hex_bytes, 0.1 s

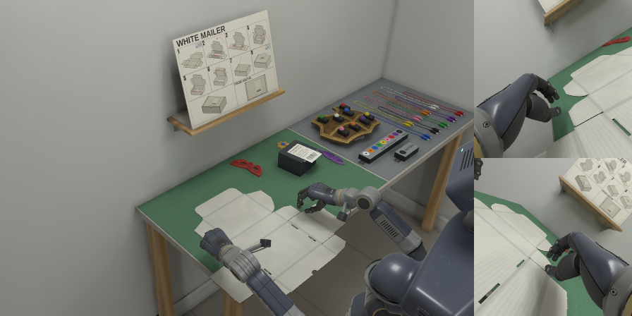R 238 1133 1295, -44 85 28, -73 -52 44, 14, tips 15 31 125, 23 60 125, 6 60 125, -10 40 66, -22 39 60. L -60 1128 1101, -19 85 49, 53 51 -68, 14, tips 15 -31 125, 24 -60 125, 6 -60 125, -10 -40 66, -21 -39 60. Base. Camera 1952, 0 58 81, 100 -1 0

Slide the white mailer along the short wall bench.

8F37877B2810840798E2F8008008008008008008008008008008008008008008007EC78182A7D38F8736E2C800800800800800800800800800800800800800800800800800800
